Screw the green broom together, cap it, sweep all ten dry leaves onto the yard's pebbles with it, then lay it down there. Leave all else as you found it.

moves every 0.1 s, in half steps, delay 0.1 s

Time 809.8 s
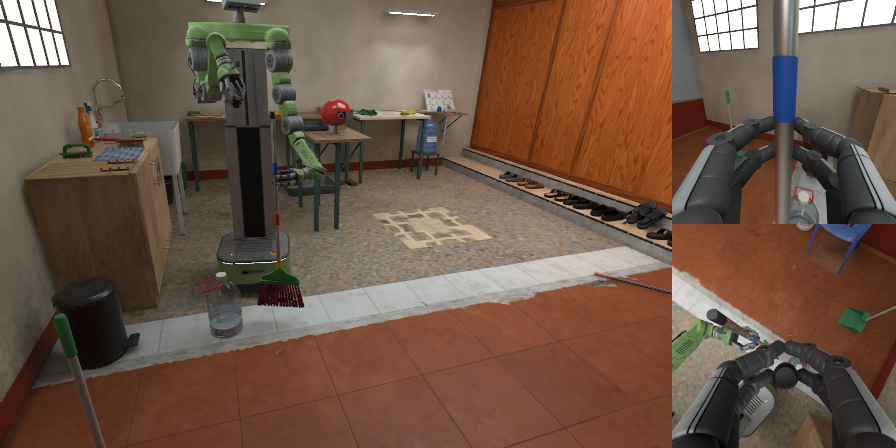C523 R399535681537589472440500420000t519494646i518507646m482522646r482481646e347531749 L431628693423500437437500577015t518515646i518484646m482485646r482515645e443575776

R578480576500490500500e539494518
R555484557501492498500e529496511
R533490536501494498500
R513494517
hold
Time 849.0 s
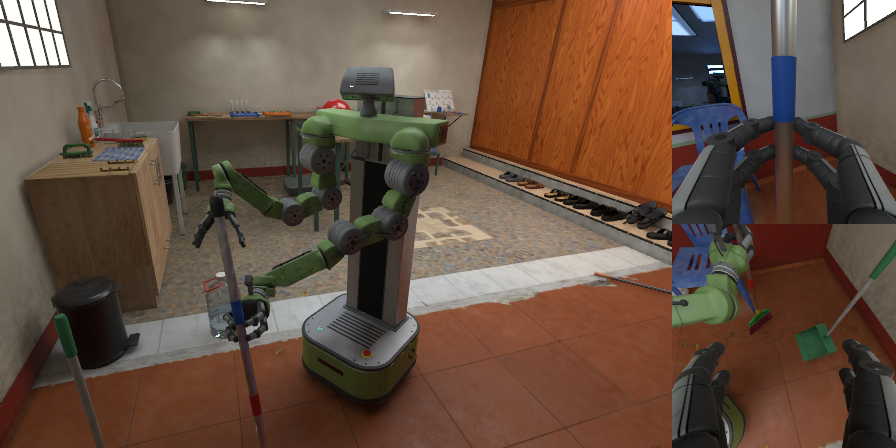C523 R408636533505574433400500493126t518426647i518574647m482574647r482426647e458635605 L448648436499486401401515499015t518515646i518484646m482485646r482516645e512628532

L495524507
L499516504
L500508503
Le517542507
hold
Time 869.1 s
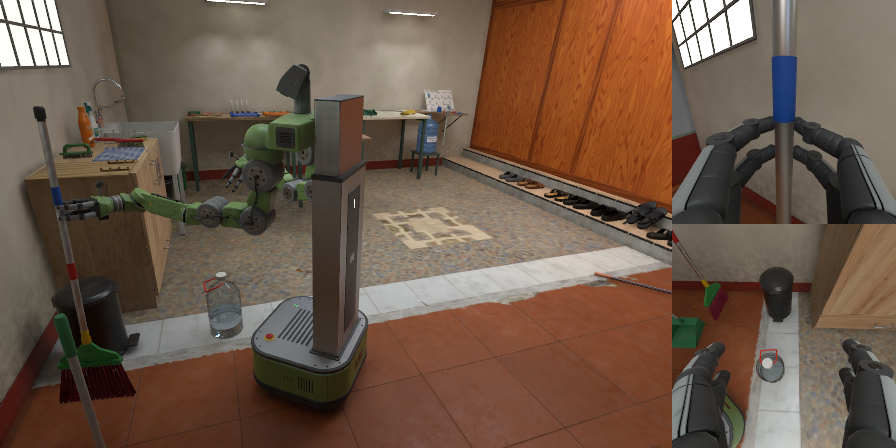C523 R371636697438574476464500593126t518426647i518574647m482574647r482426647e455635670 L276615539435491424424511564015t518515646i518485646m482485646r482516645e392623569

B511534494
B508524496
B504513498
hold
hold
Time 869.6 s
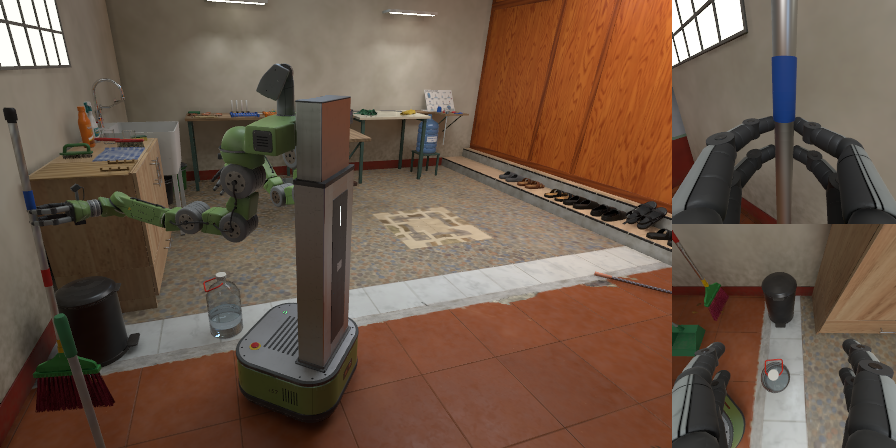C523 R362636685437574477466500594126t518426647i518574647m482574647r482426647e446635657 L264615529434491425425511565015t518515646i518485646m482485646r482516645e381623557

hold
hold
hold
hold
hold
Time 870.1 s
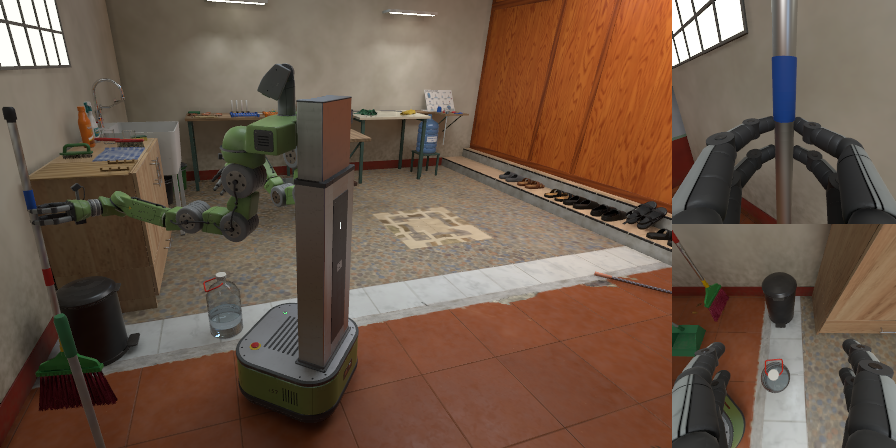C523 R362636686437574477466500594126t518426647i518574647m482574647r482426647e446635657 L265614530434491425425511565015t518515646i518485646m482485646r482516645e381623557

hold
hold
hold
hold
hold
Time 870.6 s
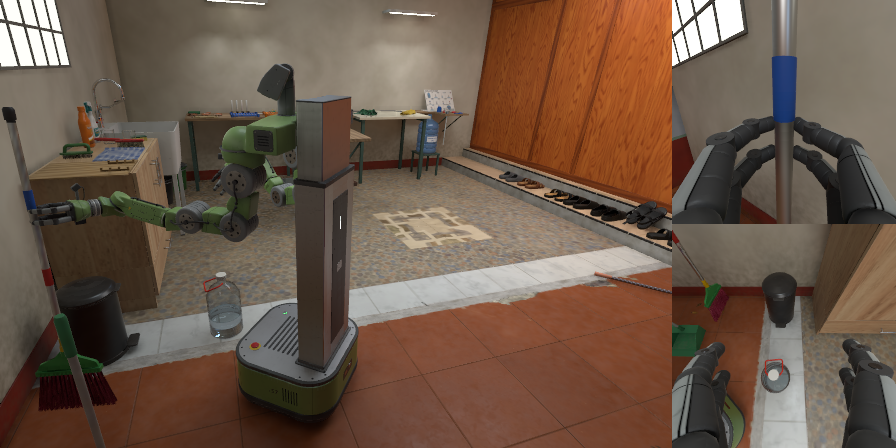C523 R362636686437574477466500594126t518426647i518574647m482574647r482426647e446635657 L265614530434491425425511565015t518515646i518485646m482485646r482516645e381623557

R503502500 L503498500
R503512500e499512502 L503510500e497512500
R503528500e499528502 L503526500e497528500
R502544501e499542502 L503542500e497542500
R500554500e500550500 L502550501e497548500
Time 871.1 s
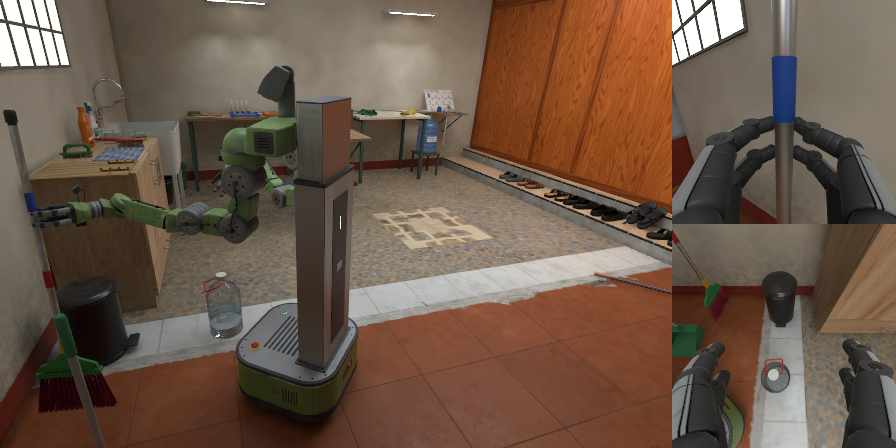C523 R362639686437574477466500594126t518426647i518574647m482574647r482426647e446638657 L265617530434491425425510565015t518515646i518485646m482485646r482516645e381626557

R501550498e500550500 L503550500e497548500
R503544500e499546502 L503542500e497546500
R503542500e499544502 L503538500e497544500
R503542500e499544502 L503538500i501537477m501535480r501465479e497544500
R501538498e496542502 L503536500i501537477m501535480r501465479e497542500
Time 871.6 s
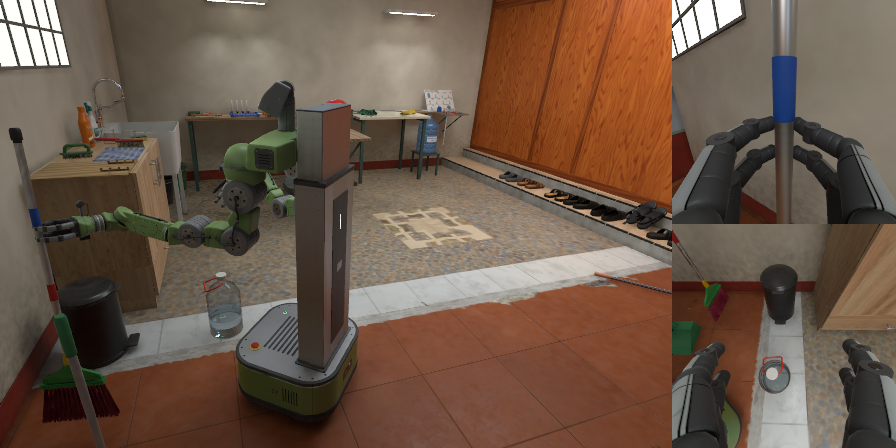C523 R362651686437574477466500594126t518426647i518574647m482574647r482426647e446650657 L265630530434491425425511565015t518515646i518485646m482485646r482516645e381638557

R502526501e495532504 L501522498i501537477m501535480r501465479e497534500
Re495516504 Li501537477m501535480r501465479e497520500
L503496500i501537477m501535480r501465479
Li501537477m501535480r501465479
Li501537477m501535480r501465479
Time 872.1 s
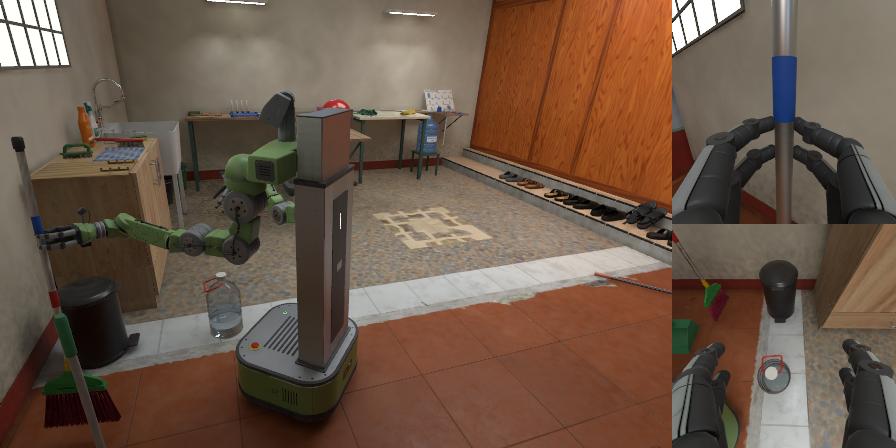C523 R362657686437574477466500594126t518426647i518574647m482574647r482426647e446657657 L265636530434491425425511565015t518515646i518485646m482485646r482516645e381645557

Li501537477m501535480r501465479
Li501537477m501535480r501465479
Li501537477m501535480r501465479
Li501537477m501535480r501465479
Li501537477m501535480r501465479
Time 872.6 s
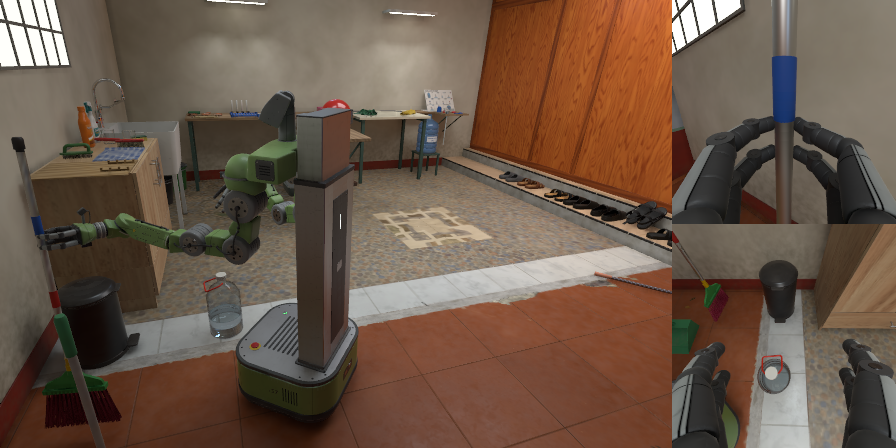C523 R362657686437574477466500594126t518426647i518574647m482574647r482426647e446657657 L265636530434491425425511565015t518515646i518485646m482485646r482516645e381645557

Li501537477m501535480r501465479
Li501537477m501535480r501465479
Lt500474486i501537477m501535480r501465479
Li501537477m501535480r501465479
L500496493i501537477m501535480r501465479
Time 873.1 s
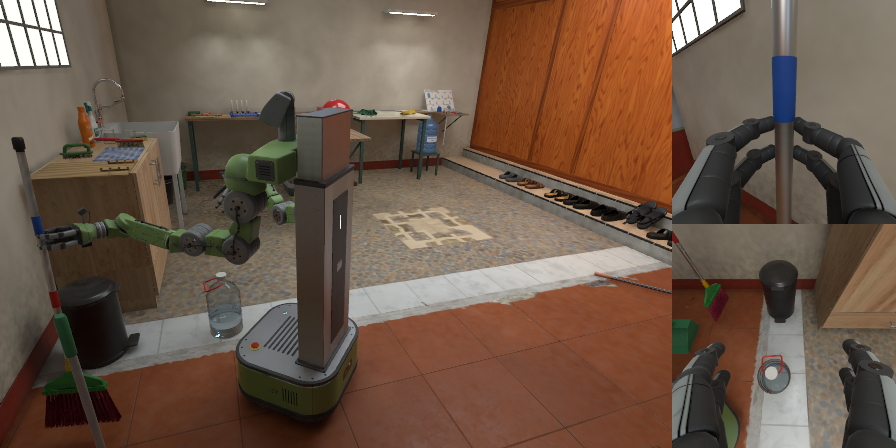C523 R362657686437574477466500594126t518426647i518574647m482574647r482426647e446657657 L265636530434491425425511565015t518515646i518485646m482485646r482516645e381645557

L498496479i501537477m501535480r501465479
L495498455497498500500i501537477m501535480r501465479
R501498498 L491498427497496500500i501537477m501535480r501465479
L487498405497496500500i501537477m501534480r501465479
L486496396496496499500i501537477m501534480r501465479
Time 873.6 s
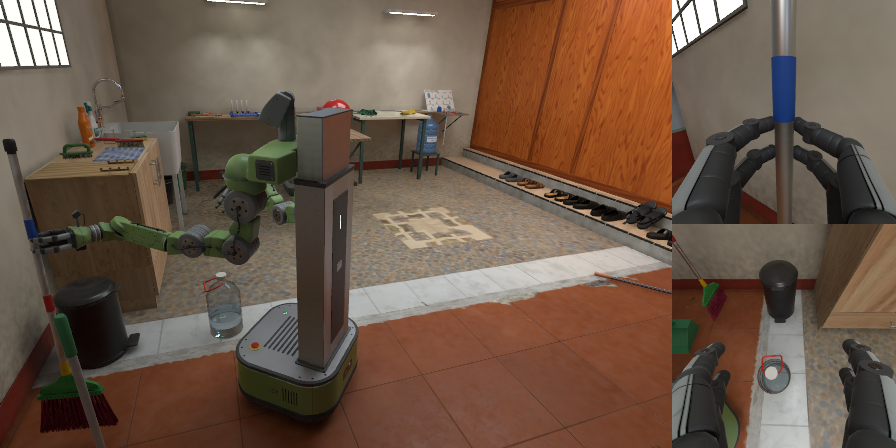C523 R362657686437574477466500594126t518426647i518574647m482574647r482426647e446657657 L263636521435490424424511564015t518515646i518484646m482486646r482516645e380645554

L486498392496496499500i501537477m501535480r501465479
L486496392497496500500i501537477m501535480r501465479
L486498392497496500500i501537477m501535480r501465479
L487498395497496500500i501537477m501535480r501465479
L493498397497496498500i501537477m501535480r501465479
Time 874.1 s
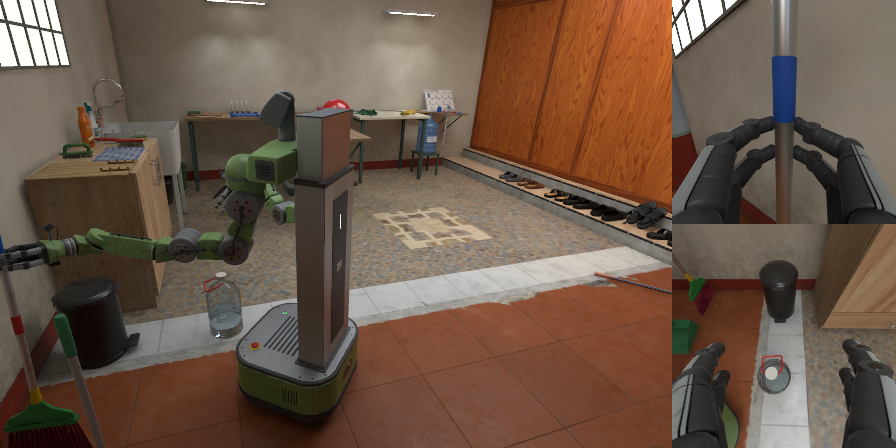C523 R362657686437574477466500594126t518426647i518574647m482574647r482426647e446657657 L259636494438489422421512561015t518515646i518485646m482485646r482516645e375644543

L501500400i501537477m501534480r501465479
L509500405496498499500i501537477m501534480r501465479
L514502409i501537477m501535480r501465479
L515500410497498500500i501537477m501535480r501465479
L515502410497496500500i501537477m501534480r501465479
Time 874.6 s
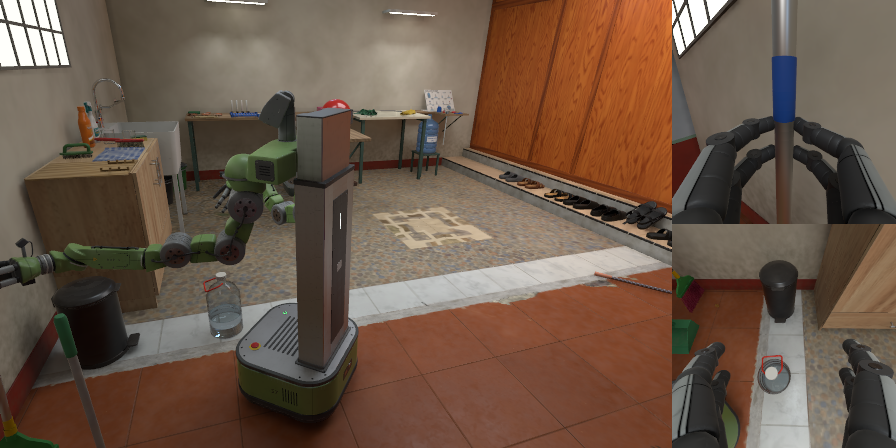C523 R362657686437574477466500594126t518426647i518574647m482574647r482426647e446657657 L259638468440488421420514558015t518515646i518485646m482485646r482516645e373644533

L515502410496496499500i501537477m501534480r501465479
L517502411i501537477m501534480r501465479
L517502411496498499500i501537477m501534481r501465479
L517502411496496499500i501537477m501534481r501465479
L516504413i501537477m501534481r501465479
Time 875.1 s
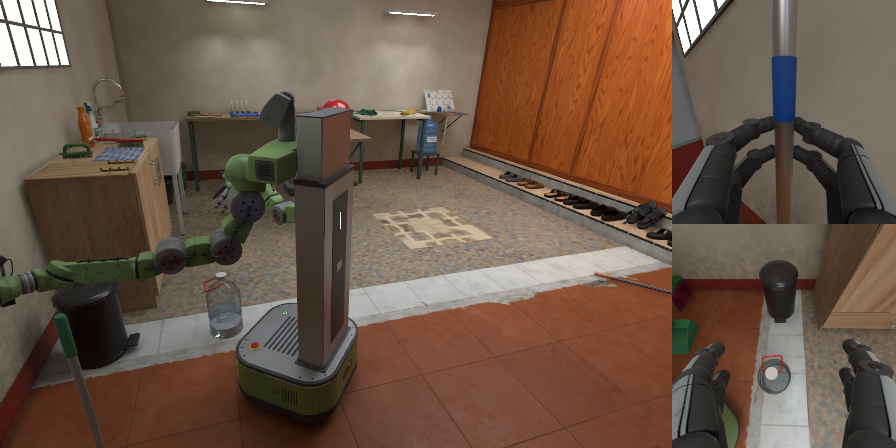C523 R362657686437574477466500594126t518426647i518574647m482574647r482426647e446657657 L262639444442487420419515556015t518515646i518485646m482485646r482516645e371643522

L516504416496498499500i501537477m501534481r501465480
L514512429i501537477m501534481r501465480
L511524451497498500500i501537477m501534481r501465479
L506534475i501537477m501534481r501465479
L502538497i501537477m501535480r501465479
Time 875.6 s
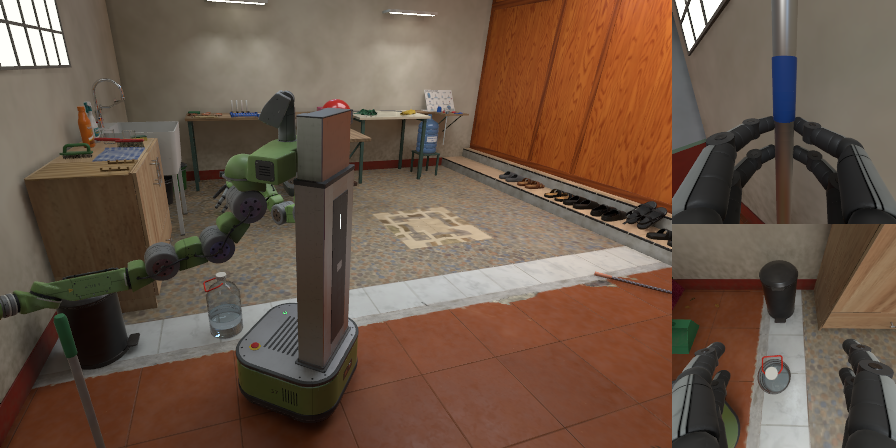C523 R362657685437574477466500594126t518426647i518574647m482574647r482426647e446657657 L265644425444485419417517554015t518515646i518485646m482485646r482516645e368643512

L500538514i501537477m501534481r501465479
L498534523498500499500i501537477m501534481r501465479
L498526520i501537477m501534481r501465479
L500516514i501537477m501534481r501465480
L500512510i501537477m501534481r501465480
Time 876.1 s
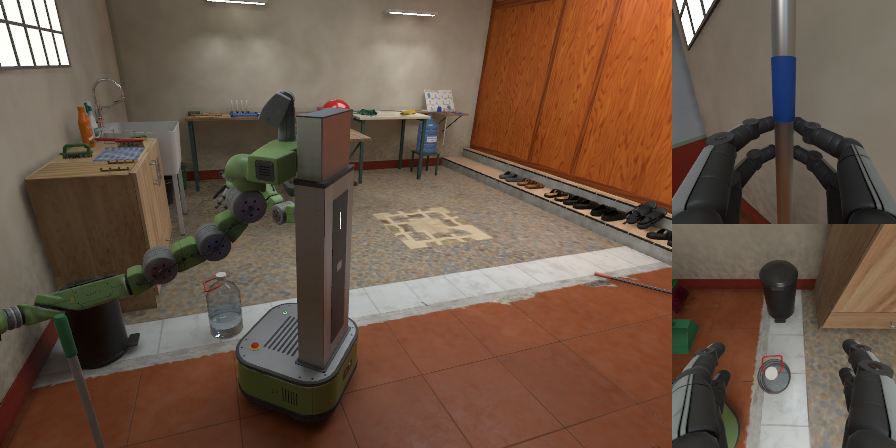C523 R362657686437574477466500594126t518426647i518574647m482574647r482426647e446657657 L265654427444485418417517553015t518515646i518484646m482486646r482516645e367646512

Li501537477m502535481r501465479
Li501537477m502535480r501465479
Li501537477m502535480r501465479
Li501537478m502535480r501465480
Li501537478m502535480r501465480
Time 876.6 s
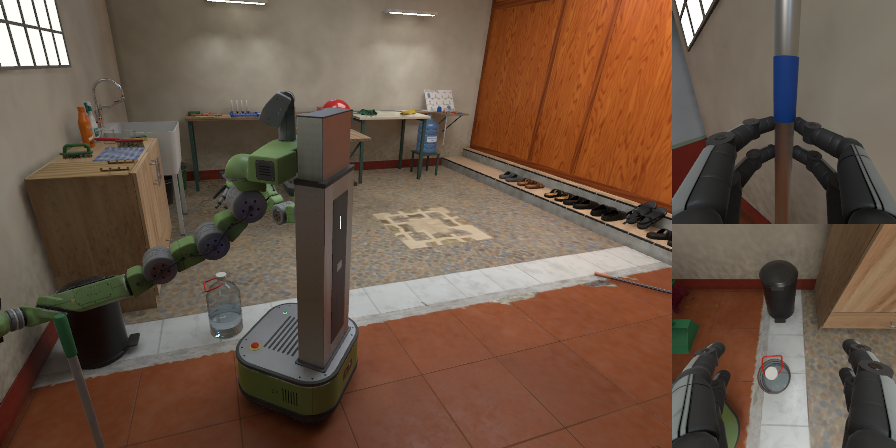C523 R362657686437574477466500594126t518426647i518574647m482574647r482426647e446657657 L264655428444484419417518553015t518515646i518485646m482485646r482516645e366646512

Li501537477m502535480r501465479
L502498504i501537477m502535480r501465479
L501496508i501537478m502535480r501465480
L497494518i501537478m502536480r501465480
L494490533502500501500i501537478m502536480r501465480
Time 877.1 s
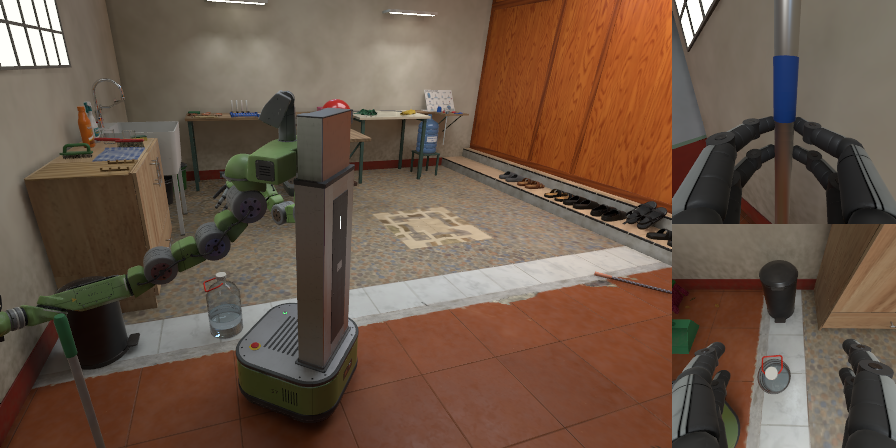C523 R362657686437574477466500594126t518426647i518574647m482574647r482426647e446657657 L264655429444484419417518553015t518515646i518485646m482485646r482516645e367647513

L490490545i501537477m502535480r502465479
L488492555502500501500i501537477m502535480r502465479
L485492563502500501500i501537477m502535480r502465479
L483494572502500501500i501537477m502535480r502465479
L484496574i501537478m502535480r502465480
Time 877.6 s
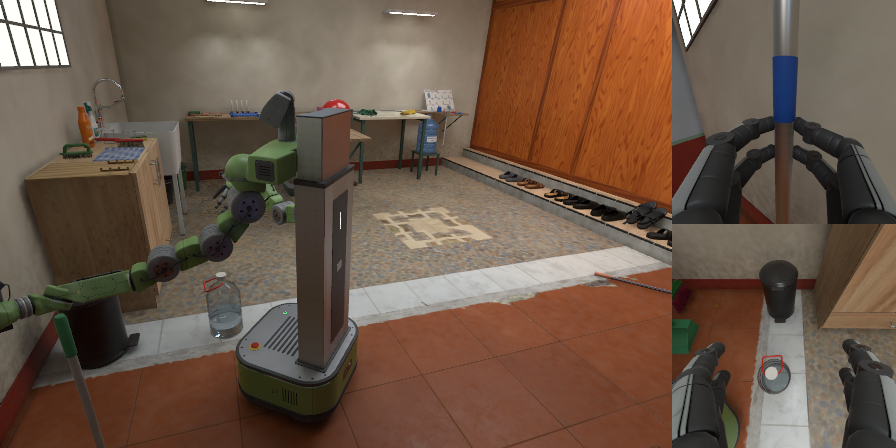C523 R362657686437574477466500594126t518426647i518574647m482574647r482426647e446657657 L261655442444486418417517554015t518515646i518485646m482485646r482516645e367648519

L484496574502500501500i501537478m502535480r502465480
L484494574i501537478m502535480r502465480
L482492576502500501500i502537478m502535480r502465480
L482494576i502537478m502535480r502465480
L482492573502500501500i502537478m502535480r502465480
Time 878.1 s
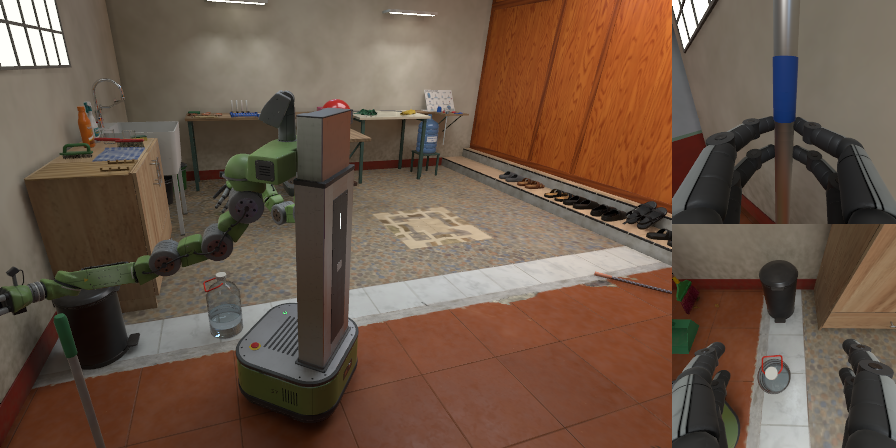C523 R362657686437574477466500594126t518426647i518574647m482574647r482426647e446657657 L256655461444486418417516554015t518515646i518485646m482485646r482516645e365648528

L482492573i502537478m502535480r502465480
L482494573503500502500i502537478m502535480r502465480
L485494573i502537478m502535480r502465480
L490494569502504501500i502537478m502536480r502465480
L497494562502510501500i502537478m502536480r502465480
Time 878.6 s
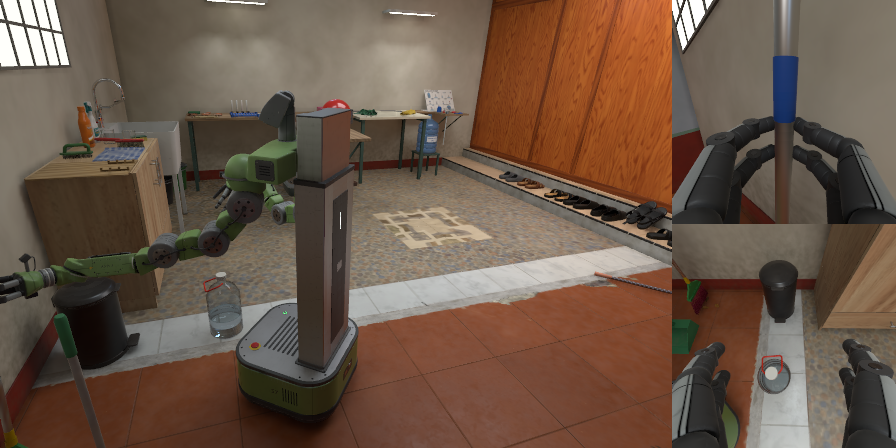C523 R362657686437574477466500594126t518426647i518574647m482574647r482426647e446657657 L251654480444487418417515554015t518515646i518485646m482485646r482516645e361646537

L508494550503518500500i502537478m502535480r502465480
L517494542502524501500i502537478m502536480r502465480
L522496538502528501500i502537478m502536480r502465480
L524496535502528501500i502537478m502536480r502465480
L526494533502528501500i502537478m502536480r502465480
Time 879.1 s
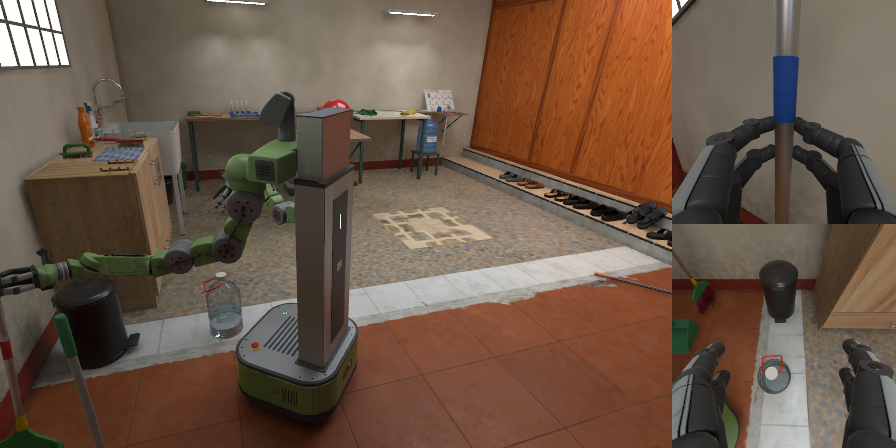C523 R362657686437574477466500594126t518426647i518574647m482574647r482426647e446657657 L253654492430488430429514569015t518515646i518485646m482485646r482516645e372653541

L528494533502528501500i502537478m502536480r502465480
L529496531500528500500i502537478m502536480r502465480
L532496528500528500500i502537478m502536480r502465480
L533496526502528501500i502537478m502536480r502465480
L533496526502528501500i502537478m502536479r502465480
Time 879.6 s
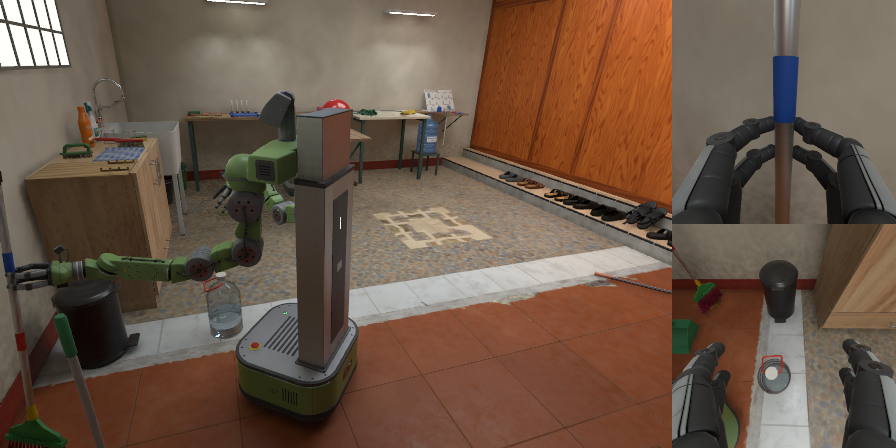C523 R362657686437574477466500594126t518426647i518574647m482574647r482426647e446657657 L259654501415489449448514584015t518515646i518485646m482485646r482516645e388660540

L533496523502528501500i502537478m502536479r502465480
L533496523500528500500i502537478m502536480r502465480
L535496520500528500500i502537478m502536479r502465480
L536496521502528501500i502537478m502536479r502465480
L539496518502528501500i502537478m502536480r502465480
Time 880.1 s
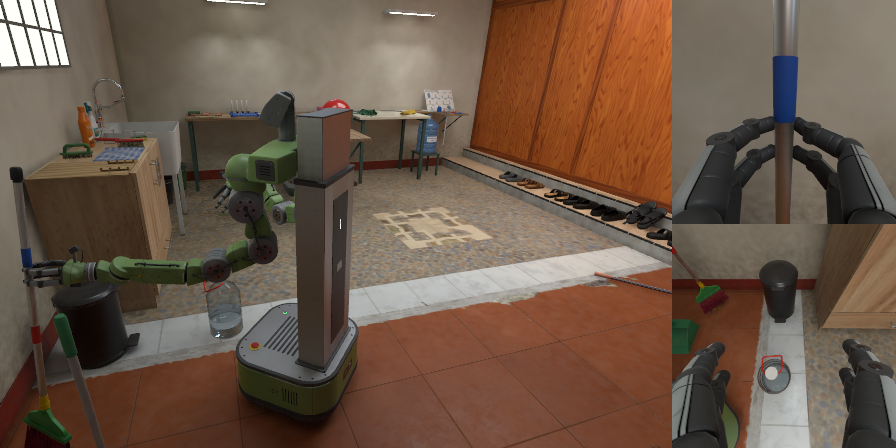C523 R362657686437574477466500594126t518426647i518574647m482574647r482426647e446657657 L268653507405489472471513595015t518515646i518485646m482485646r482516645e402660539

L537496517502528501500i502537478m502536479r502465480
L538498515500528500500i502537478m502536479r502465480
L538498512500528500500i502537478m502536479r502465480
L539496511500528500500i502537478m502536479r502465480e525500496
L539496508503530500500i502537478m502536479r502465480e521506495
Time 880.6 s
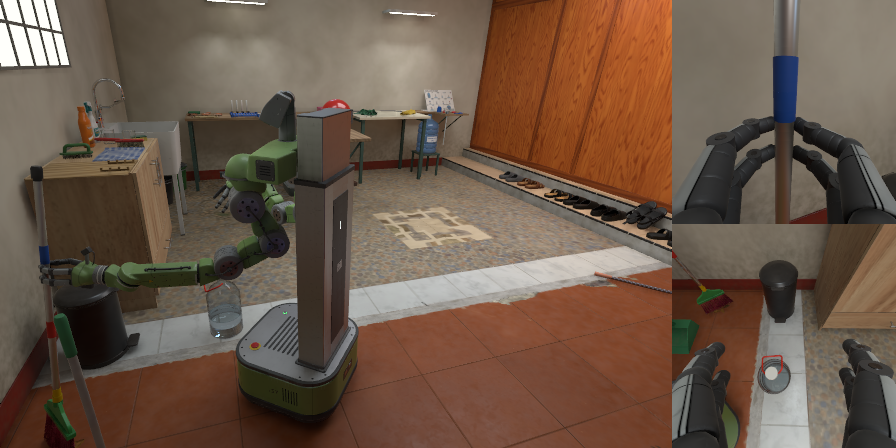C523 R362657686437574477466500594126t518426647i518574647m482574647r482426647e446657657 L277653512401489496495513599015t518515646i518485646m482485646r482516645e412657539

L540496506503530500500i502537478m502536479r502465480e515508493
L539496504500528500500i502537478m502536479r502465480e510504493
L538496502500526500500i502537478m502536479r502465480e506502492
L533496502500524500500i502537478m502536479r502465480
L524496500500518500500i502537478m502536479r502465480
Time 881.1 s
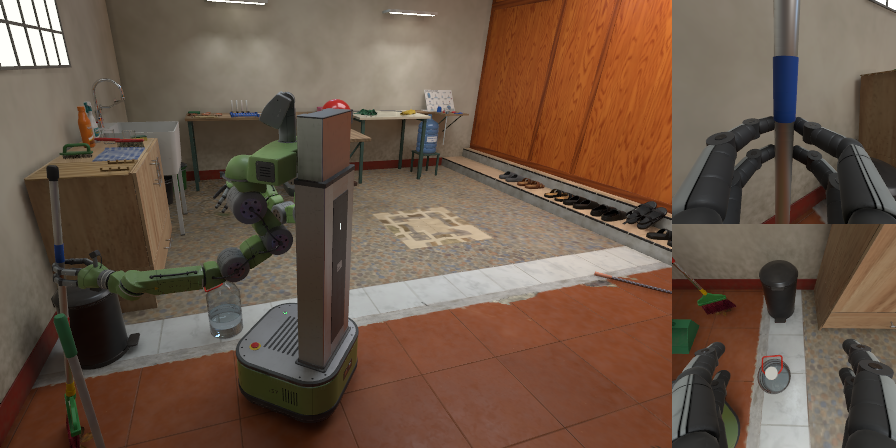C523 R362657686437574477466500594126t518426647i518574647m482574647r482426647e445657658 L287653515403489520519512597015t518515646i518485646m482485646r482516645e416659537

L513498499500510500500i502537478m502536479r502465480
L506498499i502537478m502536479r502465480
Li502537478m502536479r502465480
Li502537478m502536479r502465480
Li502537478m502536479r502465480
Li502537478m502536479r502465480
Li502537478m502536479r502465480
Li502537478m502536479r502465480 B498497500
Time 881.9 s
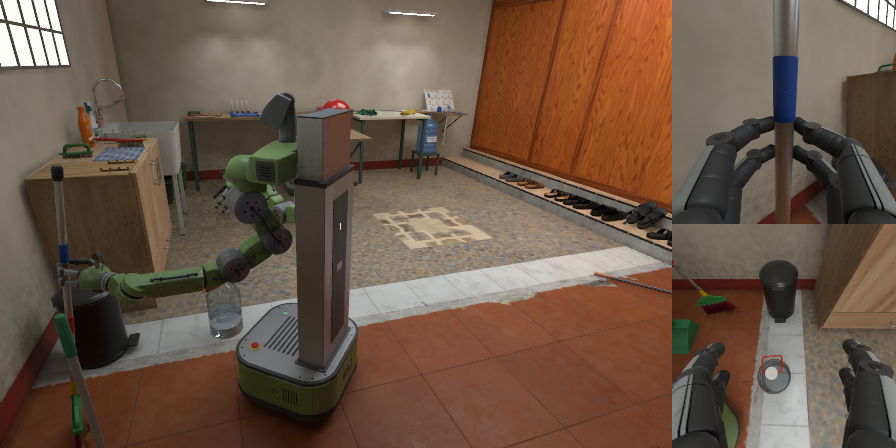C523 R362657686437574477466500594126t518426647i518574647m482574647r482426647e445657658 L289653515404490527525512596015t518515646i518485646m482485646r482516645e416659536

Li502537478m502536479r502465480 B495493500
Li502537478m502536479r502465480 B491487500
Li502537478m502536479r502466480 B486481500
Li502536478m502536479r502466480 B482474500
Li502536478m502536479r502466480 B478469500
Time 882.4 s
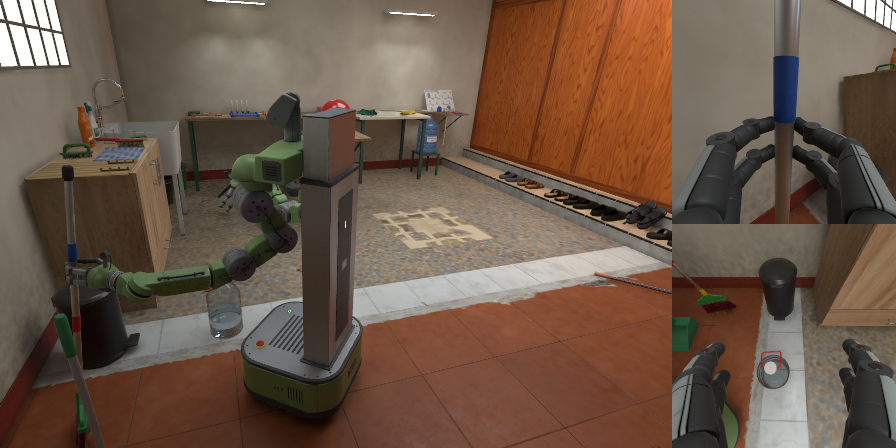C523 R368657689437574477466500594126t518426647i518574647m482574647r482426647e450657661 L295653518404490527525512596015t518515646i518485646m482485646r482515645e421659539

L503494502501500498500i502536478m502536479r502466480 B475464501
Li502537478m502536479r502465480 B472460501
Li502537478m502536479r502465480 B468455501
Li502536478m502536479r502466480 B465451500
Li502536478m502536479r502466480 B463448500
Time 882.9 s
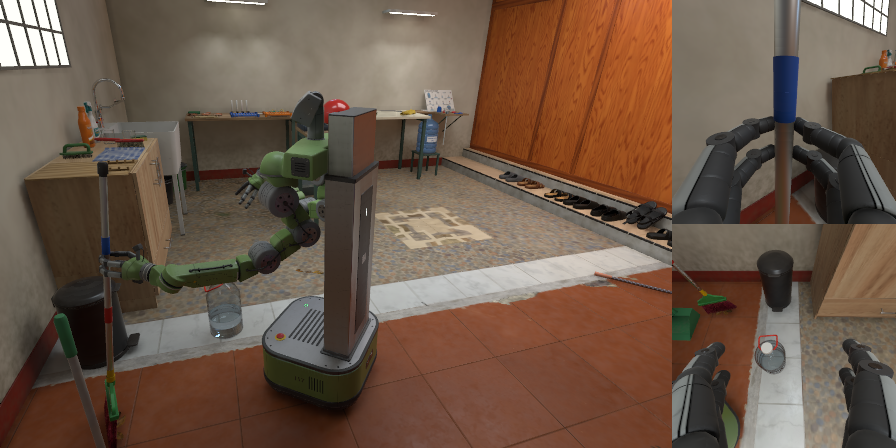C523 R389657702437574477466500594126t518426647i518574647m482574647r482426647e470657673 L316653531404490526525512596015t518515646i518485646m482485646r482515645e441659552

Li502536478m502536479r502466480 B461445500
Li502537478m502536479r502466480 B459442500
Li502537478m502536479r502465480 B457440501
Li502536478m502536479r502466480 B456438501
Li502536478m502536479r502466480 B456438501
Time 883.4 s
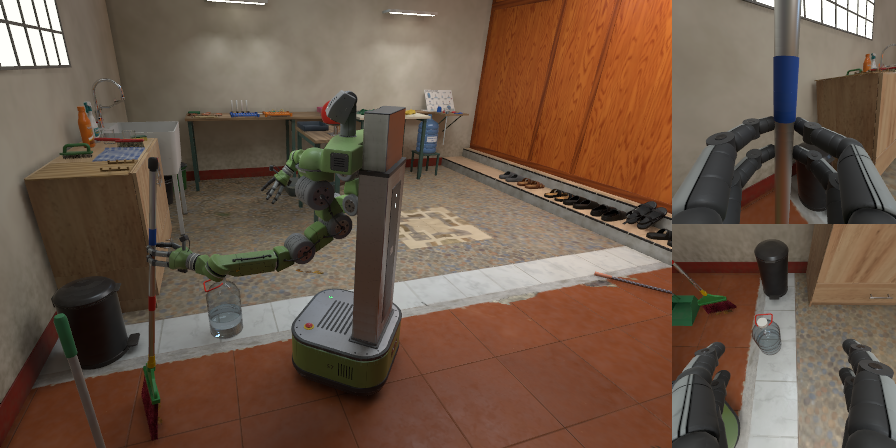C523 R419657722437574477465500594126t518426647i518574647m482574647r482426647e499657692 L347653551404490526525512596015t518515646i518485646m482485646r482516645e471659571

Li502537478m502536479r502465480 B456437500
Li502536478m502536479r502465480 B456437500
Li502536478m502536479r502466480 B456438500
Li502536479m502536479r502466480 B457440501
Li502536479m502536479r502466480 B459442501
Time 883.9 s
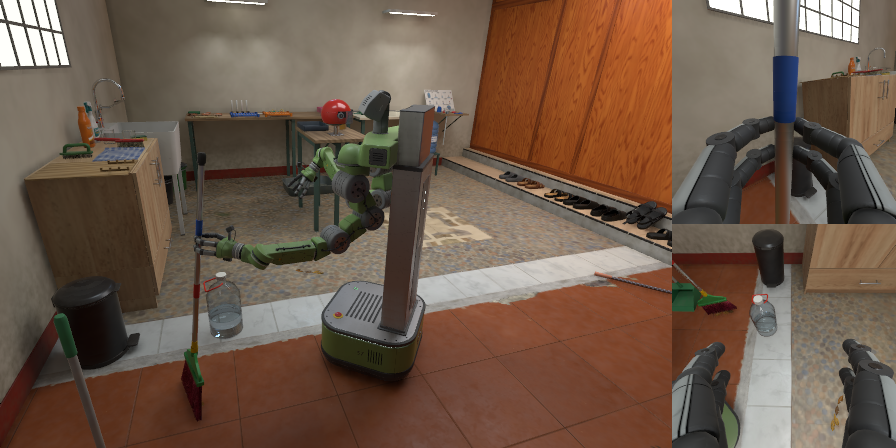C523 R452657743437574476465500594126t518426647i518574647m482574647r482426647e532657713 L380653572404490526525512596015t518515646i518485646m482485646r482516645e504659592

Li502537478m502536479r502465480 B460443501
Li502537478m502536479r502465480 B462446500
Li502536478m502536478r502466480 B465450500
Li502536478m502536478r502466480 B468455500
Li502537478m502536479r502465480 B471459500
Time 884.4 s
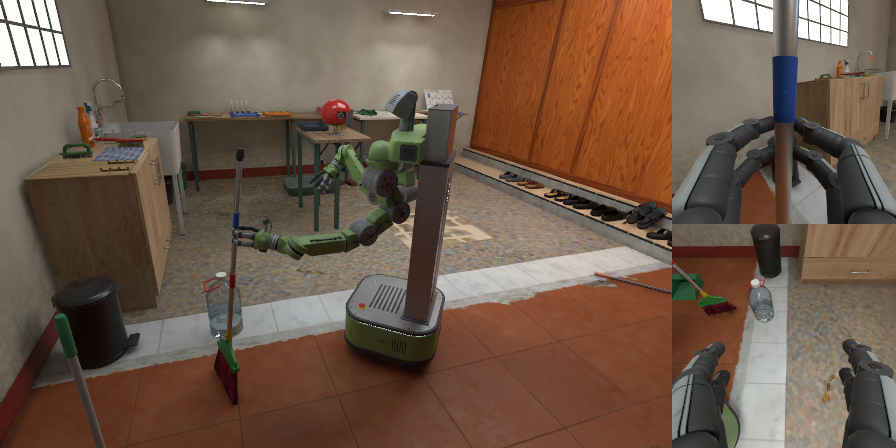C523 R481657761437574476465500594126t518426647i518574647m482574647r482426647e561657732 L409653590404490526525512596015t518515646i518485646m482485646r482516645e533659611

Li502536478m502536479r502465480 B474464500
L501498498i502536478m502536479r502465480 B478468501
Li502536478m502536479r502465480 B482474501
Li502536478m502536479r502465480 B485479500
Li502536478m502536479r502465480 B489485500
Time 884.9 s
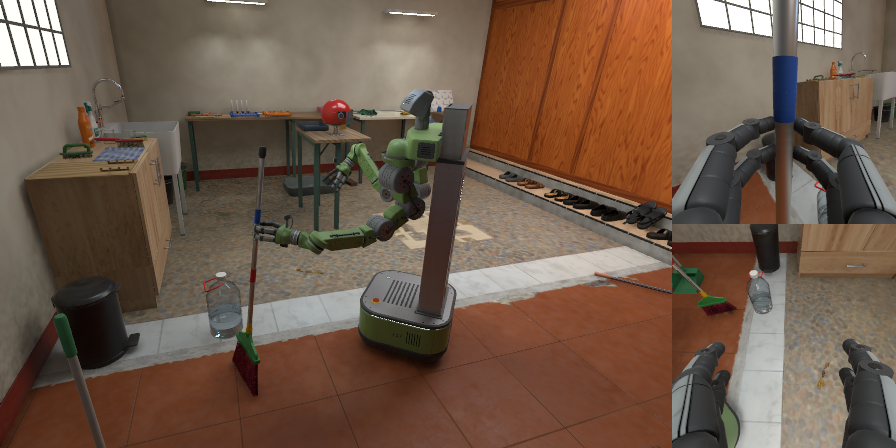C523 R498657772437574476465500594126t518426647i518574647m482574647r482426647e580657744 L426653601404490526525512596015t518515646i518485646m482485646r482516645e552659623

Li502536478m502536479r502465480 B494491500
Li502536478m502536479r502465480
Li502536478m502536479r502465480
Li502536478m502536479r502465480
Li502536478m502536479r502465480
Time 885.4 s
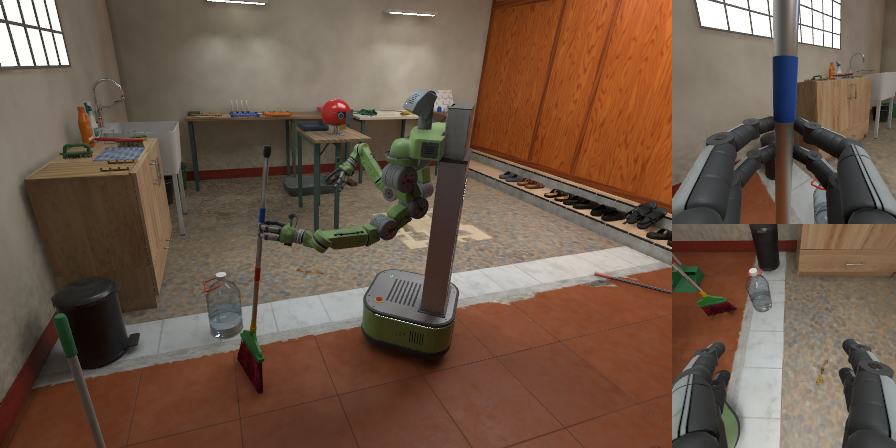C523 R500657774437574476465500594126t518426647i518574647m482574647r482426647e584657747 L429652603404490526525512596015t518515646i518485646m482485646r482516645e556658625

Li502536478m502536479r502465480
Li502536478m502536479r502465480
Li502536478m502536479r502465480
Li502536479m502536479r502465480
Li502536479m502536479r502465480
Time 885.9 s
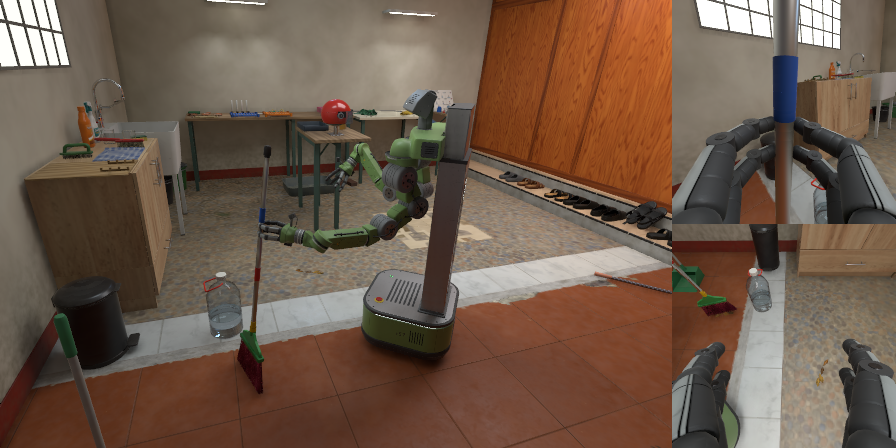C523 R501657774437574476465500594126t518426647i518574647m482574647r482426647e584657747 L429653603404490526525512596015t518515646i518485646m482485646r482516645e556658625

Li502536479m502536479r502465480
L500498500i502536479m502536479r502465480
L498492499i502536479m502536479r502465480
L498486496i502536479m502536479r502465480
Re500498500 L491470491500498500500i502536479m502536479r502465480e491504496
L487454488i502537478m502536479r502465480
L479448492500494503500t499474486i502537478m502536479r502465480
L471448496499492504500i502537478m502535479r502465480
